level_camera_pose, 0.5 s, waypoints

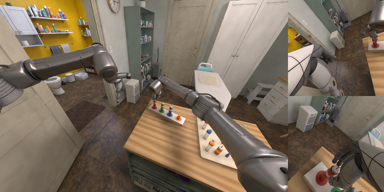R 102 538 707, 0 100 2, 30 -2 95, 37, tips 14 24 134, 25 77 135, 7 77 135, -11 44 66. L -142 325 482, 0 100 0, 8 0 -100, 104, tips 9 10 133, 25 -112 135, 6 -113 135, -11 -113 131. Base. Camera 662, 0 57 82, 100 0 0
R526635427500600502530498595037t500500500i500500500m500500500r500500500 L464581371500600500508500400104t500500500i500500500m500500500r500500500 B500500500

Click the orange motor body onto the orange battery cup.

R536618415500600502530498595035t500501501i500500501m500499501r500500505
